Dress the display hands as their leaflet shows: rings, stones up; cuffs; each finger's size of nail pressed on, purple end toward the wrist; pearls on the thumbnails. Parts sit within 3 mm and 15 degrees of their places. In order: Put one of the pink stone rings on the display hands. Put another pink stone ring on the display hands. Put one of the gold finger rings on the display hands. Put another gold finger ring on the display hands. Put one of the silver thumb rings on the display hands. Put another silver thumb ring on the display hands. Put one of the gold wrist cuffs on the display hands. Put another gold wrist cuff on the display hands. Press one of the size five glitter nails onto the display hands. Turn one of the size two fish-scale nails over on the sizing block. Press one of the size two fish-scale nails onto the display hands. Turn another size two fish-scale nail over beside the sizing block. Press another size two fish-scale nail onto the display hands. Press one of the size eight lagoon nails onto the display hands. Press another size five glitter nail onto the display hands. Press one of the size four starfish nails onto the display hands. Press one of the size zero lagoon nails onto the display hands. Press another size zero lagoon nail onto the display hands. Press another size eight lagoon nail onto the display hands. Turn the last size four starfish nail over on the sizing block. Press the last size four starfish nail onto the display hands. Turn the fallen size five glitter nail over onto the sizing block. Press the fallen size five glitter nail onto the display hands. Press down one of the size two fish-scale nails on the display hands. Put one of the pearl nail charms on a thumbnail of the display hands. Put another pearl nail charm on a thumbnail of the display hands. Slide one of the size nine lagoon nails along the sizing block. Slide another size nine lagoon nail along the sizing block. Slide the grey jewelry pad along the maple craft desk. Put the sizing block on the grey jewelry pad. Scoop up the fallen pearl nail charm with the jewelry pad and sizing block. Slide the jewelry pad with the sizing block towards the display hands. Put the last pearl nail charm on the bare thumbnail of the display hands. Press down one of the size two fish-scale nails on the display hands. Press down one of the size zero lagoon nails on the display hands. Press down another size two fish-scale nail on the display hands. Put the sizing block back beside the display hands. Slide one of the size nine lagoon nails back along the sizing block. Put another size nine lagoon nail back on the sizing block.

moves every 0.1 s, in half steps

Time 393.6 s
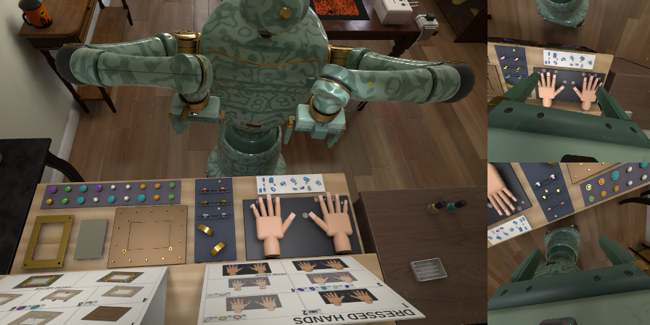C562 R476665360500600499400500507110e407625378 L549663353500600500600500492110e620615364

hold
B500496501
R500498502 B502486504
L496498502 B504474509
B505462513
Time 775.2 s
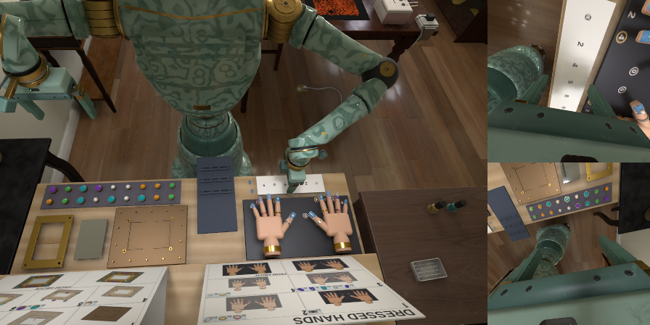C562 R401641353501600500400501494110e342610390 L547721349499600499505499400076e598638393

L526500491
L512500496
hold
hold
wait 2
L500510502
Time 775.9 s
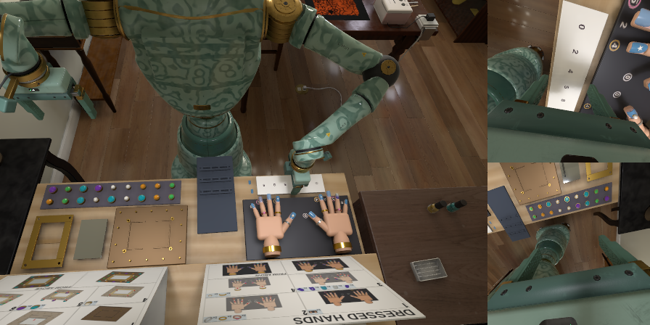C562 R400641353501600500400501494110e342610390 L549721348499600499505499400076e599638394

L500520502
L500524502
L498522502
L500518502
L500514500
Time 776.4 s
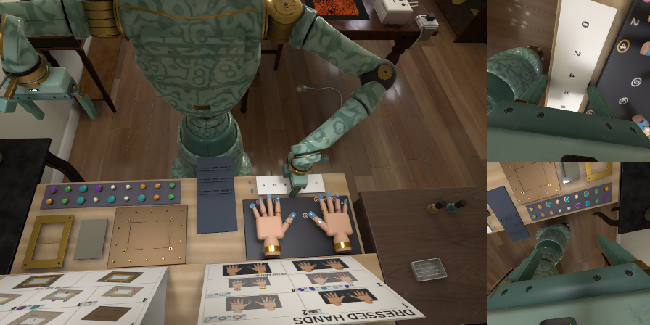C562 R400641353501600500400501494110e342610390 L549727348499600499506499400076e598641393

L500508500
hold
hold
L500498502500500500487
hold
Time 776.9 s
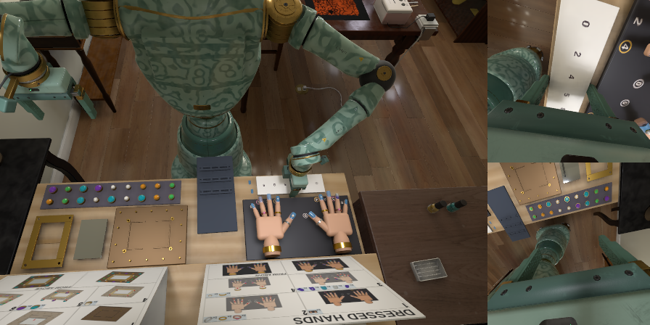C562 R400641353501600500400501494110e342610390 L549728348499600499506499400069e597641393

L500500500
hold
L500500500500500500492
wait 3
L500488502
L500478506
L498468508
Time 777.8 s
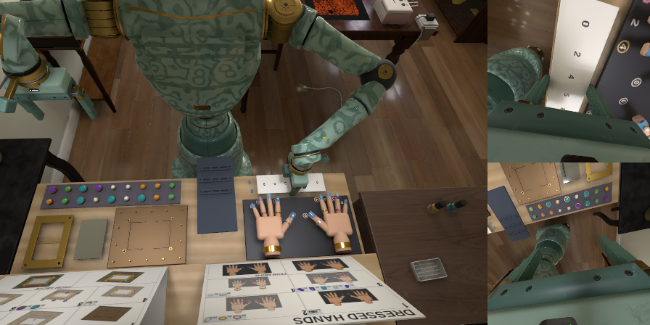C562 R400641353500600500400501494110e342610390 L549726349499600499505499400069e598640394

L496458508
L492444508
L488432508500498500500
L474432507500488500500
L460444503502474500500e489474474
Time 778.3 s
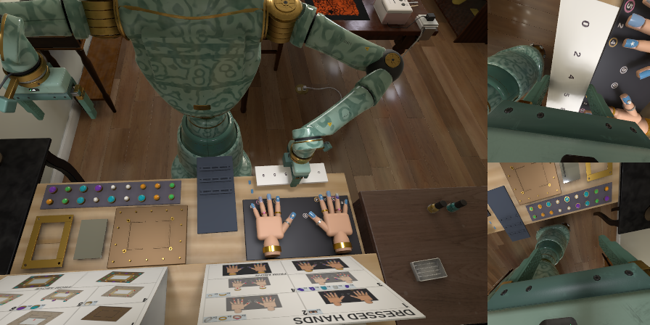C562 R401641353500600500400500494110e342610390 L546710351499600499509499400069e600634396

L448466495502464500500
L442486490502456500500
L442498490500452500500
L442498490500452502500
L442498490500452502500
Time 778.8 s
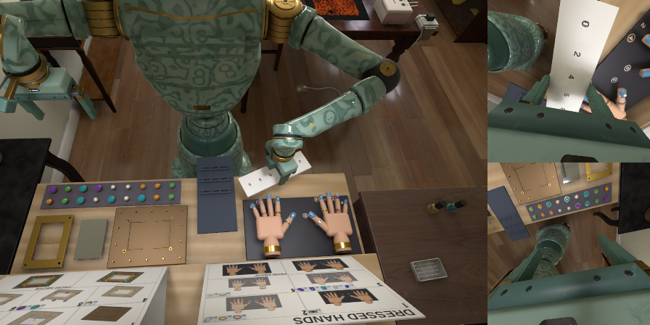C562 R400641353500600500400500494110e342610390 L531706349499600500548500413069e592632383

L440498488498452500500
L442498488498452500500
L442498490500452502500
L442498490500452502500
L442498490500454500500
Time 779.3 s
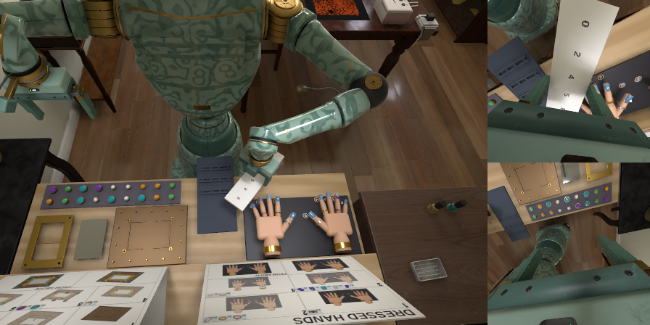C562 R401641353500600500400500494110e342610390 L515706346499600500583501444069e580632371

L444498490500454500500
L444498490500452500500
L442498490500452502500
L442500490498452502500
L444508488498454500500
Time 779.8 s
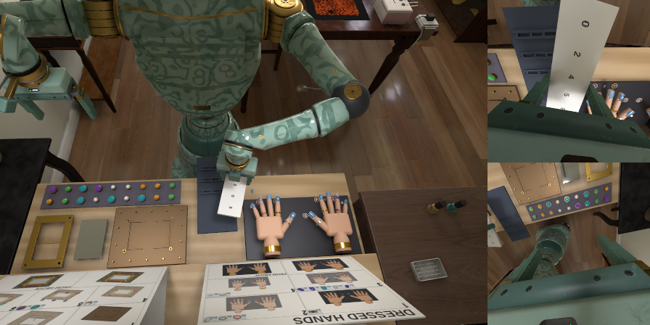C562 R400641353500600500400500494110e342610390 L499706343499600500599501486069e566630361

L452518487500460500500
L468534489500474502500
L486546490498488502500
L498550492
L502546494
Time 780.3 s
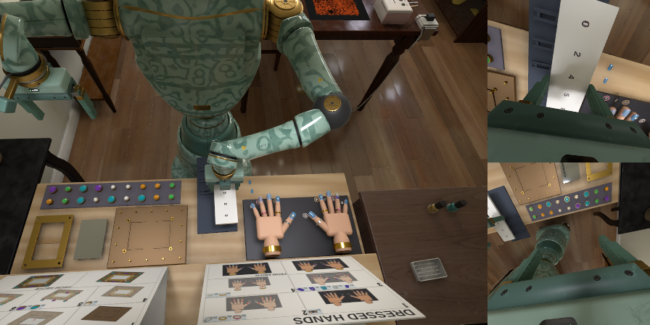C562 R401641353500600500400500494110e342610390 L491716339499600500600501508069e557636358

L502536496
L502522498
L502510500500500500500
L500502500
hold
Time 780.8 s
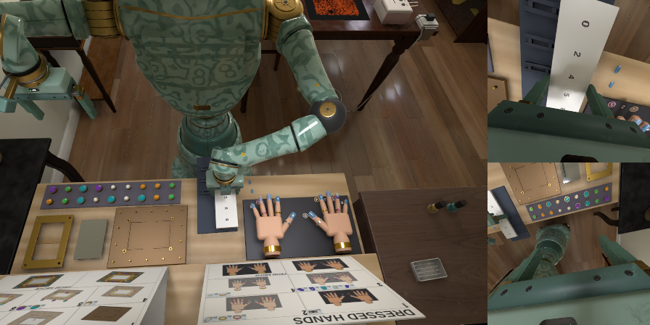C562 R400641353501600500400501494110e342610390 L492722338499600500600501508069e556640358

hold
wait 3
L500502502
L500504502
L500506500
L500508500
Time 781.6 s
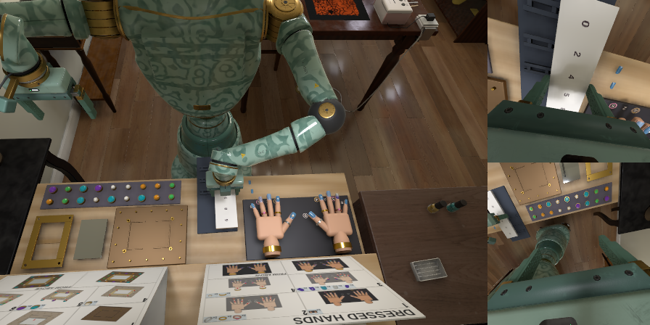C562 R400641353501600500400501494110e342610390 L492724338499600500600501508069e556641358

L500506502
L500504502
hold
L500504500500500500510
hold
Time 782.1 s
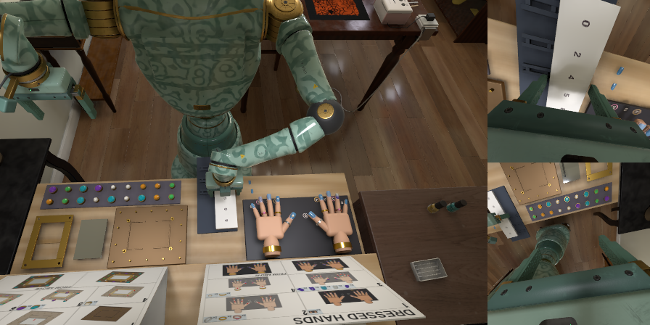C562 R400641353501600500400501494110e342610390 L491725338499600500600501508079e556642358

hold
hold
L500496502
L500492502
L502484500
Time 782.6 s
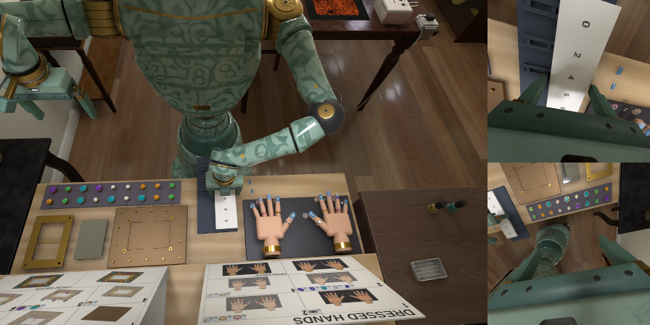C562 R400641353501600500400501494110e342610390 L492724339499600500600501508079e556642358

L502470500
L500458500
L500458502
L500462502
L500472500
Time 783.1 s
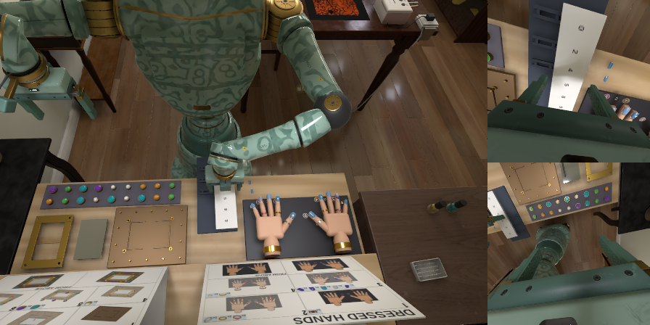C562 R400641353501600500400501494110e342610390 L492714339499600500600501508079e558635358

L500482500
L500490500
hold
hold
L500500502
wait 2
B499500500
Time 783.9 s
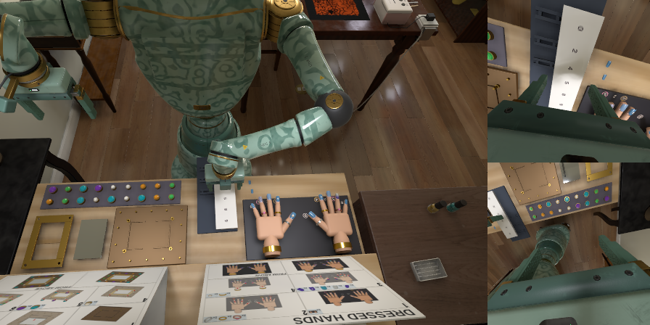C562 R400641353501600500400501494110e342610390 L492712339499600500600501508079e558634358

B492500500
B480500500
B467500500
B455500500
B446500500
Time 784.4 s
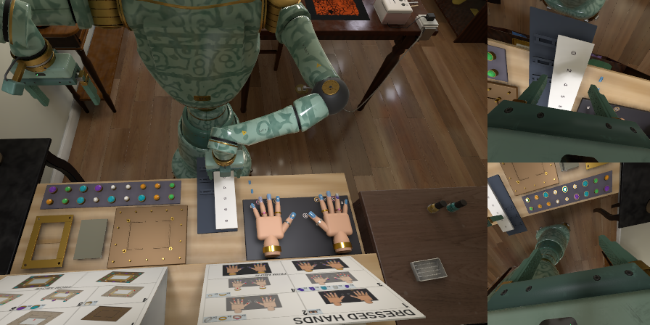C562 R400641366501600501400501494110e341610404 L491712352499600500600501508079e557634372

B442500500
B441500501
B445500501
B452500500
B463500500
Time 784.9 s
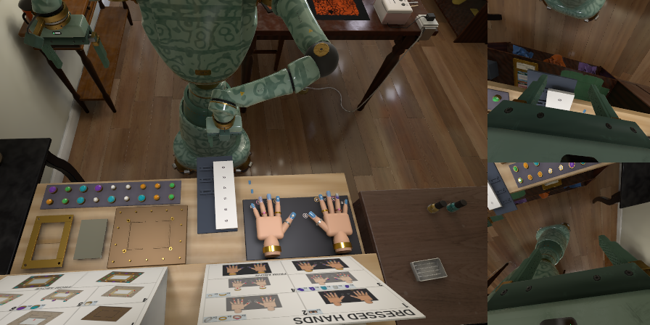C562 R399641397501600500400501494110e340610433 L490712383499600500600501508079e556634402

B476500500
B489500500
hold
hold
hold
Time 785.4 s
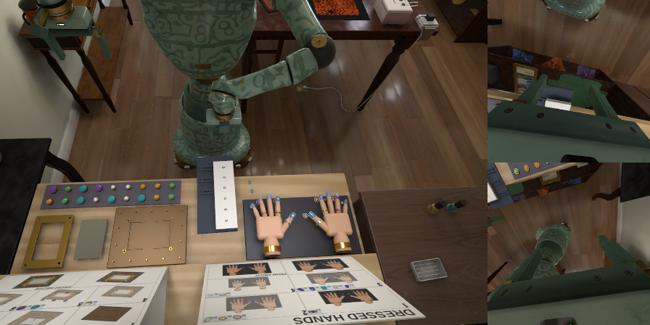C562 R398641402501600500400501494110e339610440 L490712388499600500600501508079e556634408

hold
hold
hold
L500502500494508494464
L500502502488518486500
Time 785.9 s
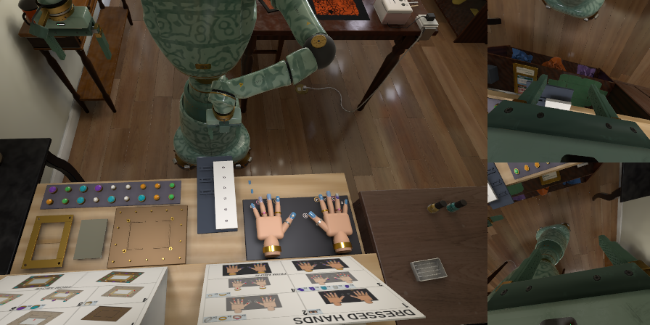C562 R398641403500600500400500494110e339610440 L490712388501600498600499505075e555633408

L500506504479532477500
L500510504471544467500
L500512502465550461500
L500512502463552457500
L500514502461554455500
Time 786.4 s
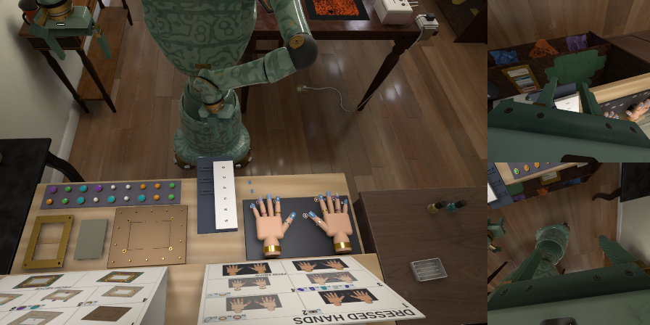C562 R398641403500600500400500494110e340610440 L490716389524591467589466471043e540631403

L500514498459554455500
L502514496459550455500e432540502
L502514494457548455500e464578511
L502518490455548455500e491606522
L502520486453544457500e511616534
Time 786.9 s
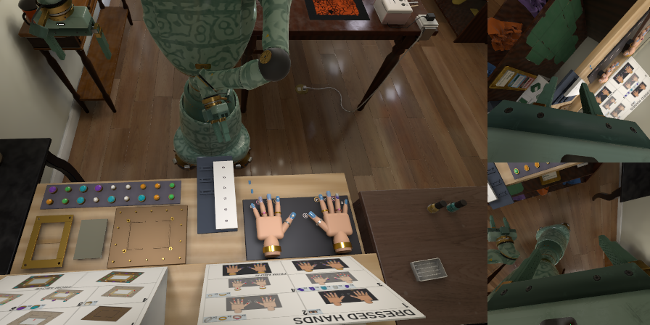C562 R398641403501600500400501494110e340610440 L490720387530556423547421461043e527646405

L501520480449540457500e523616543
L503520476447536457500e523602547
L505518478453530463500e515572540
L505516482461526471500e507548530
L506512488473518481500e503530520
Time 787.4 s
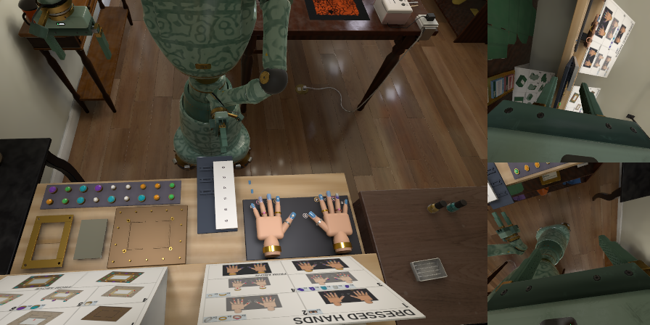C562 R398641403501600500400501494110e339610440 L491725381513508401506400492043e530669415

L506508492484510488500e502518512
hold
L502502500498500498500
L502500500500500498500
hold
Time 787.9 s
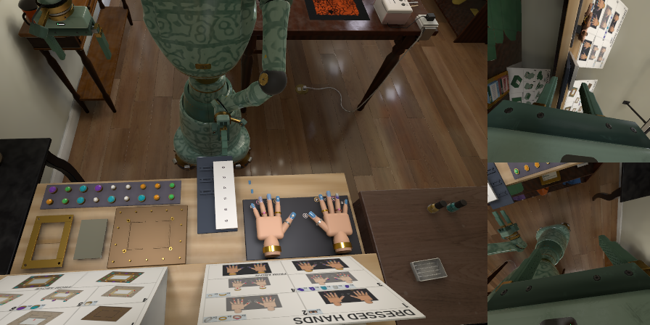C562 R398641403501600500400501494110e340610440 L491726380509500400500400500043e530671417

hold
L502500494500500500509
L502498484e502494496
L501498474e502492496
L503500466e502490494
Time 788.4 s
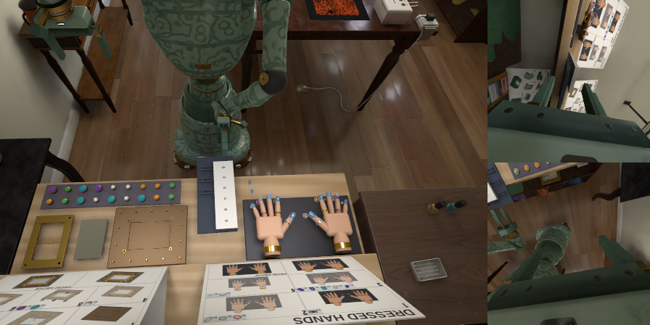C562 R398641403501600500400501494110e340610440 L492726376509500400500400500052e530670416

L503500460e502490494
L503498458e502490494
L503498458e502490494
L503500460502500502500e502494496
L503500460e502496496
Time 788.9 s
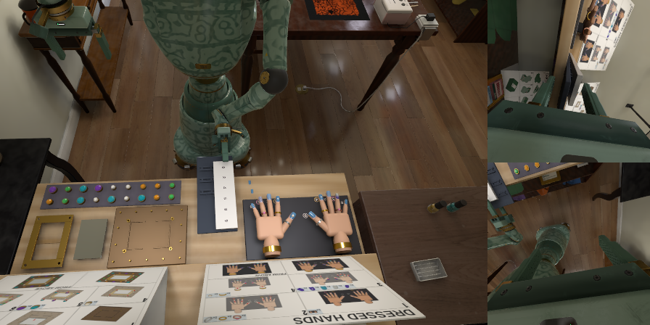C562 R398641403501600500400501494110e339610440 L492726365509501400501400500052e530668415

L503498462500500500500e502496498
L501498470e502500500
L501498480e504500500
hold
hold
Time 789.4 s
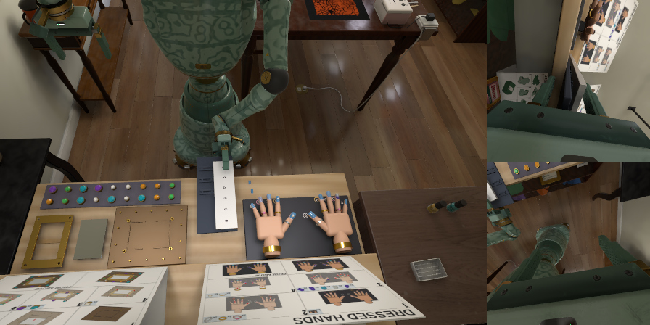C562 R398641403501600500400501494110e339610440 L493726357509500400501400500052e531668415

hold
L500500500
L500500500500500500485
hold
hold
hold
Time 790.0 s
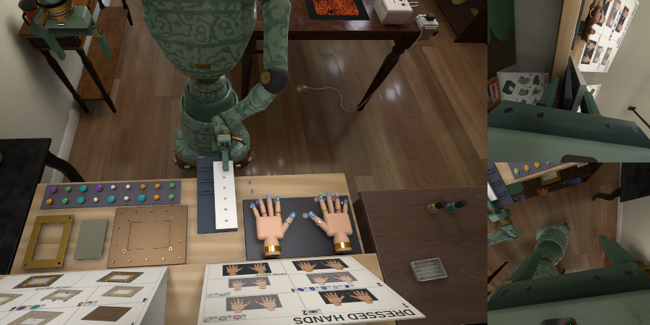C562 R398641403501600500400501494110e340610440 L493726357509501400501400500037e531668415

L500500502500500500494
hold
L500498500500500500495
hold
hold
